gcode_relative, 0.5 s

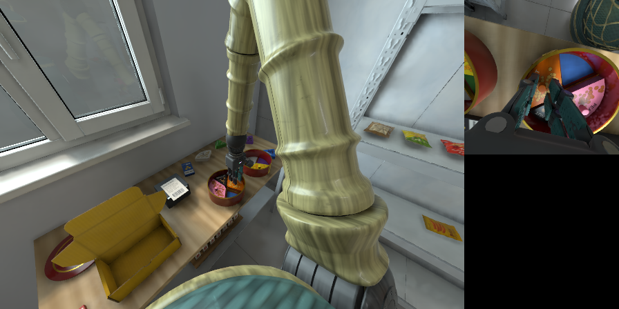R 524 -392 70, 0 0 -100, -9 100 0, 22. Base. Camera 118 -54 637, 61 -48 -62, -62 -79 0

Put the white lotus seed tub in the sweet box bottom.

G91 G1 X88.1 Y-2.1 Z43.4 A-0.3 B0.0 C18.6 S31.3
